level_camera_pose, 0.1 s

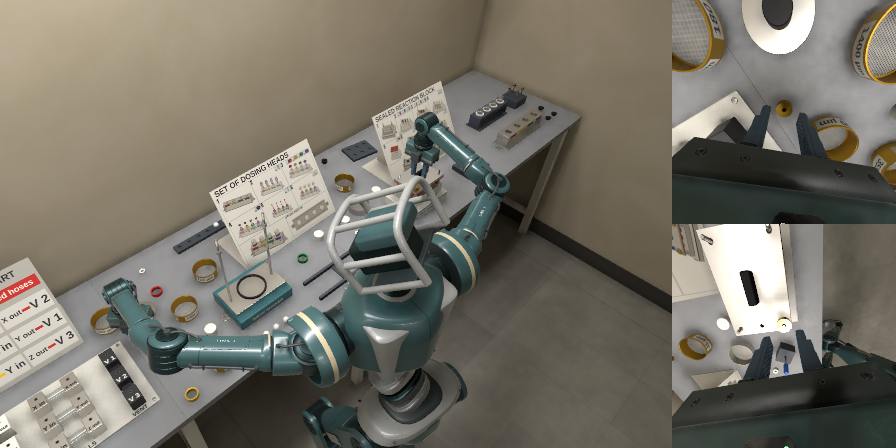R 295 1073 1326, 0 100 0, 74 0 -67, 33. L -572 1226 764, 0 100 0, 100 0 2, 37. Base. Camera 2094, 0 71 71, 100 0 0
R574768582500600500574500433033 L357806441500600500600500502037 B500500500

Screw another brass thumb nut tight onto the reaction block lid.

R574768582500600501574500432033 L357808441500600500599500514037
